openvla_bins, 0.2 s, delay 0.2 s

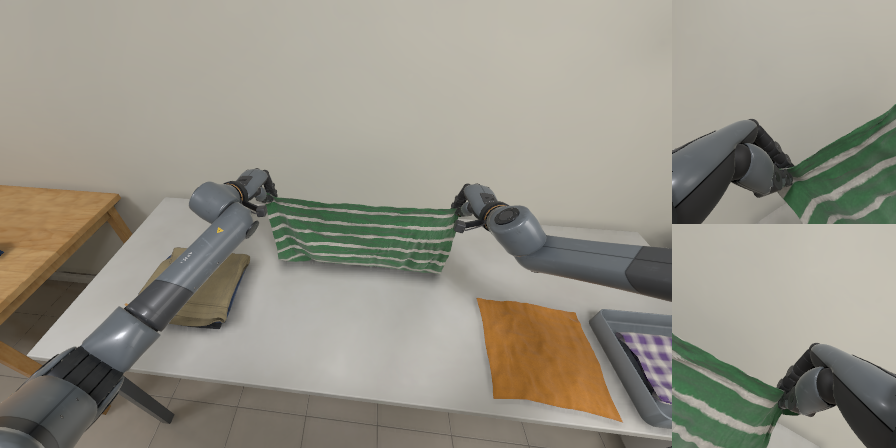R 313 -37 757, -9 28 95, 12 -95 29, 0, tips 11 44 123, 24 49 124, 6 55 128, -13 47 121. L -177 -76 797, 21 33 92, -14 94 -30, 0, tips 14 -41 124, 24 -52 125, 6 -51 125, -13 -48 121. Base. Head 7 43. Camera 1595, 0 -73 -68

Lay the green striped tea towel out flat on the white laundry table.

127 147 127 131 129 127 0 128 128 128 128 128 128 128 128 128 128 128 128 126 147 126 131 129 128 0 128 128 128 128 128 128 128 128 128 128 128 128 128 128 128 128 128
